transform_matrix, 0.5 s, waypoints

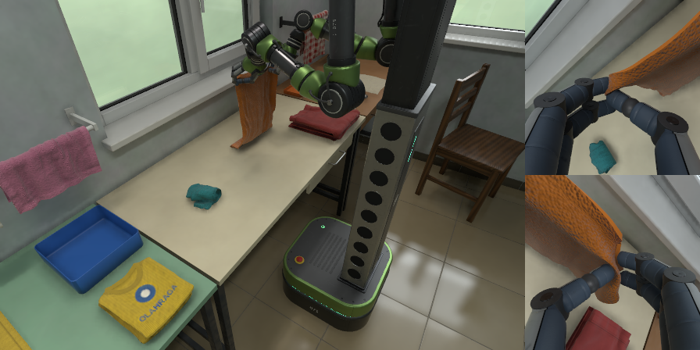R 470 -101 491, 73 0 -69, 51 -67 54, 2, tips 0 -7 141, 12 12 146, -12 13 146. L 471 126 513, 75 0 -67, -48 -70 -53, 0, tips 0 3 141, 12 -8 145, -12 -2 143. Base. Camera -282 1031 979, 46 -64 -62, -82 -57 -3
right matrix: 0.467 0.506 0.725 0.470 0.739 -0.674 -0.005 -0.101 0.486 0.538 -0.688 0.491; gripper: 0.002; thumb: 0.000 -0.007 0.141; index: 0.012 0.012 0.146; middle: -0.012 0.013 0.146
left matrix: 0.464 -0.478 0.746 0.471 -0.714 -0.701 -0.005 0.126 0.525 -0.530 -0.666 0.513; gripper: 0.000; thumb: 0.000 0.003 0.141; index: 0.012 -0.008 0.145; middle: -0.012 -0.002 0.143
base: 0.000 0.000 0.000

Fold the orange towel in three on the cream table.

right matrix: 0.512 0.557 0.653 0.423 0.739 -0.673 -0.006 -0.101 0.437 0.486 -0.757 0.446; gripper: 0.000; thumb: 0.000 0.010 0.132; index: 0.012 -0.005 0.138; middle: -0.012 -0.005 0.138
left matrix: 0.515 -0.529 0.675 0.424 -0.715 -0.699 -0.003 0.126 0.473 -0.481 -0.738 0.467; thumb: 0.000 -0.014 0.131; index: 0.012 0.009 0.136; middle: -0.012 0.009 0.137
